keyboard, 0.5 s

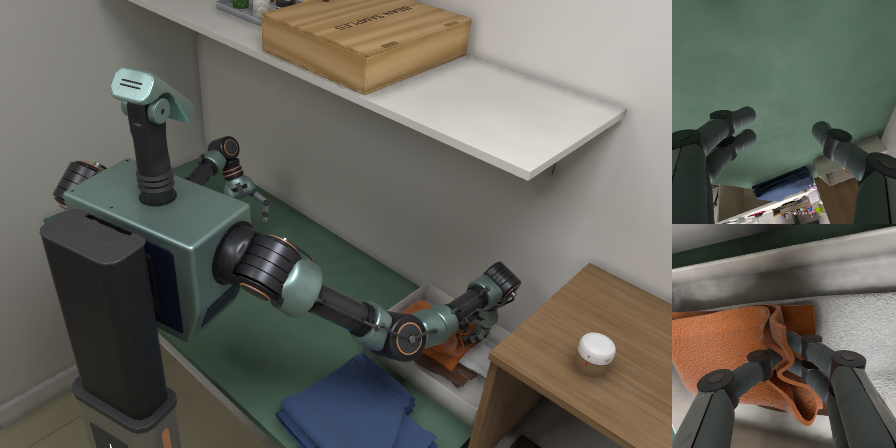R 384 1176 1191, -14 96 25, 66 28 -70, 0, tips 0 -9 146, 12 6 147, -12 6 147. L -200 1121 1567, 38 86 -35, 91 -27 32, 51, tips 0 34 145, 12 -33 147, -12 -34 147. Base. Camera 1243, 2 58 81, 100 -4 0

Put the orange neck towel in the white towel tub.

R> z38 thumb 0 -40 10 index 0 35 6 middle 0 36 6
